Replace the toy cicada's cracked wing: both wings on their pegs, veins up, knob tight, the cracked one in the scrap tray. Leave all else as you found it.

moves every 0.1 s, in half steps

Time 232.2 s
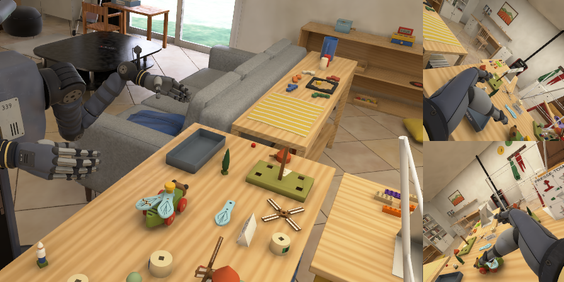C529 R438622450573524564569476431096t515488623i521606624m504606625r487607622l472604602e342667389 L481636577547519414413496452096t515512623i521394624m504394625r487393622l472396602e386687588

hold
R500496500 L500496500
R500484500e500484500 L500484500e500484500
R500470500e499468502 L500470500e498468499
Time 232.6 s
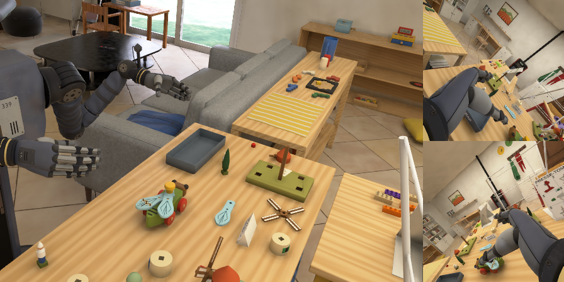C529 R439621450573524564569476431096t515488623i521606624m504606625r487607622l472604602e343665389 L481634577547519414413496452096t515512623i521394624m504394625r487393622l472396602e386685589

R500456500e500458500 L500458500e500458500
R498448499e507452498 L497448500e504454505
R500450500e507452498 L500448500e502454507
R499458502e501458498 L500456500e500458503
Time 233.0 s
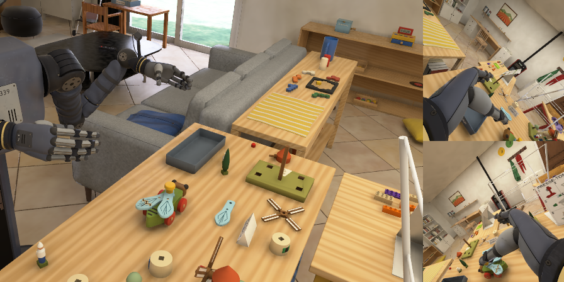C529 R438610450573524564569476431096t515488623i521606624m504606625r487607622l472604602e343655389 L481624577547519414413496452096t515512623i521394624m504394625r487393622l472396602e387675590

R500462500e499462502 L500462500e498460499
R500460500e500460500 L500460500e501460498
R500458500e500458500 L500458500e500460500
R500460500e499460502 L500460500e498460499
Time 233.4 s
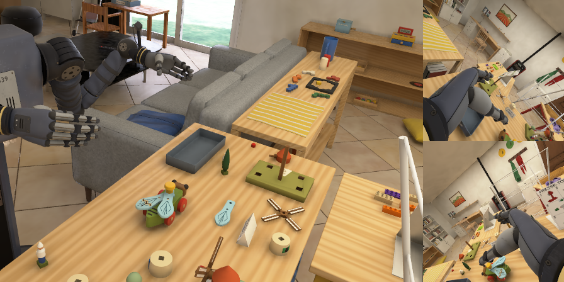C529 R439600450573524564569476431096t515488623i521606624m504606625r487607622l472604602e344646389 L481614577547519414413496452096t515512623i521394624m504394625r487393622l472396602e387667590

R500458500e499460502 L500460500e498460499
R500462500e496462502 L500464500e498462496
R500474500e490470503 L500474500e496468489
hold
